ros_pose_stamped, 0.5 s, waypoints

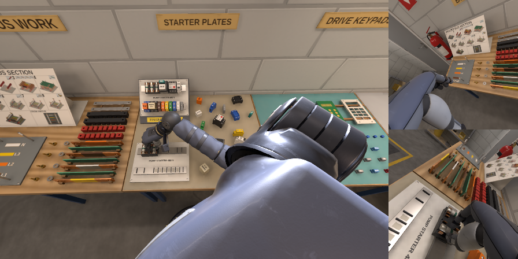R 468 -139 56, 0 0 -100, 69 72 0, 0, tips 15 38 125, 16 60 125, 7 45 62, -10 43 56, -22 41 51. L 495 358 431, 0 0 -100, -100 0 0, 96, tips 15 12 123, 21 -106 124, 4 -106 125, -13 -107 122, -28 -104 102. Base. Head -44 57. Camera 101 -48 728, 39 -37 -84, -69 -72 0
right_pose: {position: {x: 0.4676, y: -0.1390, z: 0.0563}, orientation: {x: 0.374, y: 0.928, z: 0.000, w: 0.000}}
right_gripper: {position: 0.0000}
right_thumb: {thumb_x: 0.0146, thumb_y: 0.0382, thumb_z: 0.1245}
right_index: {index_x: 0.0160, index_y: 0.0604, index_z: 0.1252}
right_middle: {middle_x: 0.0070, middle_y: 0.0448, middle_z: 0.0623}
right_ring: {ring_x: -0.0101, ring_y: 0.0432, ring_z: 0.0558}
right_little: {little_x: -0.0218, little_y: 0.0414, little_z: 0.0514}
left_pose: {position: {x: 0.4948, y: 0.3585, z: 0.4308}, orientation: {x: 0.707, y: -0.707, z: 0.000, w: 0.001}}
left_gripper: {position: 0.0960}
left_thumb: {thumb_x: 0.0150, thumb_y: 0.0120, thumb_z: 0.1231}
left_index: {index_x: 0.0211, index_y: -0.1056, index_z: 0.1242}
left_middle: {middle_x: 0.0040, middle_y: -0.1062, middle_z: 0.1253}
left_ring: {ring_x: -0.0126, ring_y: -0.1069, ring_z: 0.1215}
left_little: {little_x: -0.0281, little_y: -0.1044, little_z: 0.1022}
base: {forward: 0.0000, left: 0.0000, turn_left: 0.000}
head: {pan: -0.768, tilt: 1.003}

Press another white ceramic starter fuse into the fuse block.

right_pose: {position: {x: 0.4653, y: -0.1365, z: 0.0555}, orientation: {x: 0.373, y: 0.928, z: 0.000, w: -0.001}}
right_gripper: {position: 0.0041}
right_thumb: {thumb_x: 0.0152, thumb_y: 0.0354, thumb_z: 0.1248}
right_index: {index_x: 0.0160, index_y: 0.0632, index_z: 0.1255}
right_middle: {middle_x: 0.0069, middle_y: 0.0449, middle_z: 0.0622}
right_ring: {ring_x: -0.0102, ring_y: 0.0435, ring_z: 0.0555}
right_little: {little_x: -0.0214, little_y: 0.0414, little_z: 0.0514}
left_pose: {position: {x: 0.4945, y: 0.3588, z: 0.4307}, orientation: {x: 0.707, y: -0.707, z: 0.000, w: 0.001}}
